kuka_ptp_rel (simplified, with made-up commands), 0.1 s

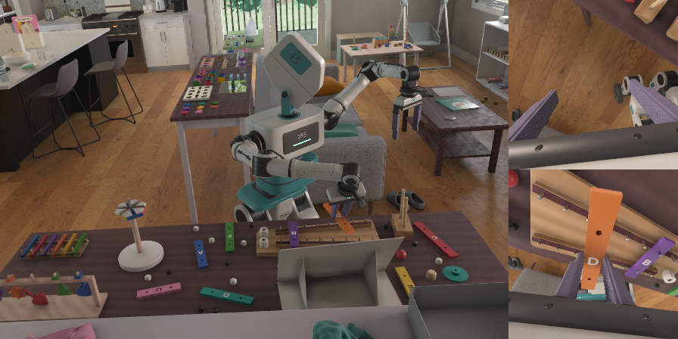R joints 103 23 -104 64 -51 98 64, 477 -116 896, -40 20 -89, -40 -92 -2, 32. L joints -8 125 26 98 127 -98 21, 375 399 1050, 0 0 -100, 0 -100 0, 128. Torso joints 249. Base. Camera 1483 -1178 1830, -74 51 -45, 59 80 -7

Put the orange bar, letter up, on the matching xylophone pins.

R: PTP_REL {A1 -0.74, A2 -3.07, A3 -1.34, A4 -3.03, A5 2.11, A6 -1.81, A7 2.15}
R: GRIP(22.4)
L: PTP_REL {A1 0.02, A2 0.01, A3 0.01, A4 0.05, A5 0.01, A6 0.01, A7 0.04}
